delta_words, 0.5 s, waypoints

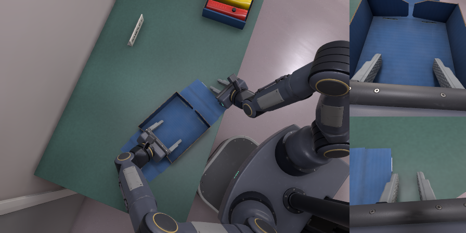R 157 955 309, -45 72 53, 73 -5 68, 32. L -30 955 120, 59 59 55, 68 0 -73, 91. Base. Camera 972, -1 98 19, 100 1 0

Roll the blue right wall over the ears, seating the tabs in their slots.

R left 6 up 10 near 6 tipaway 0 open 1 L right 1 down 6 tipright 1 open 1 B500500500
